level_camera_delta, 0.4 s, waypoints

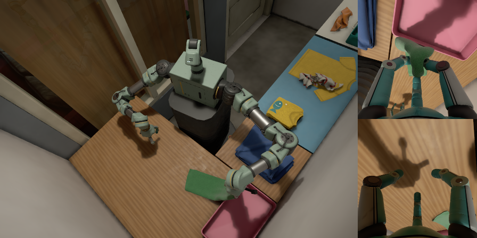R -400 1324 565, -1 100 0, 97 1 -22, 68, tips 0 -42 147, 36 21 147, -36 21 147. L 89 1191 189, 0 100 1, 14 1 -99, 5, tips 0 10 147, 13 -8 145, -6 -5 147. Base. Camera 2204, -14 88 45, 99 16 0

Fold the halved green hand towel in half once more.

R500500500500500500501t500500500i500500500m500500500 L510504496500500500524t500472481i470518476m532520469 B500500500
